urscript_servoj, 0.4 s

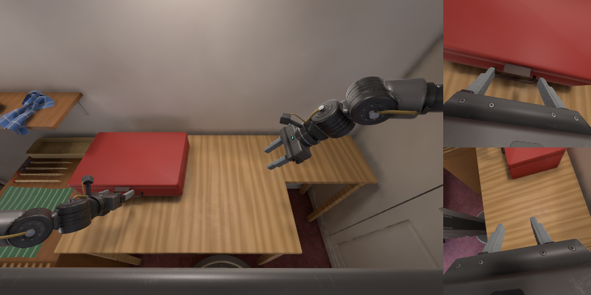R joints 103 47 -118 121 -36 9 -105, 452 -157 300, 0 58 -82, 100 -1 0, 55. L joints 56 73 -119 123 19 -48 -96, 409 408 115, 64 0 -77, 0 -100 0, 90. Torso joints 832. Base. Head 0 52. Camera 126 0 771, 62 0 -79, 0 -100 0
servoj([1.7988, 0.8156, -2.0581, 2.1187, -0.6283, 0.1485, -1.8403]) # right
rq_move(128) # right
servoj([0.9784, 1.2785, -2.0855, 2.1483, 0.3248, -0.8370, -1.6714]) # left
rq_move(46) # left
set_torso([0.832])
set_base([0.000, 0.000, 0.0000])
set_head([0.0021, 0.9063])

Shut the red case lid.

servoj([1.0897, 1.3702, -2.0637, 2.2733, 0.0267, -0.8804, -1.4975]) # left
rq_move(47) # left
set_base([0.000, 0.000, -0.0002])
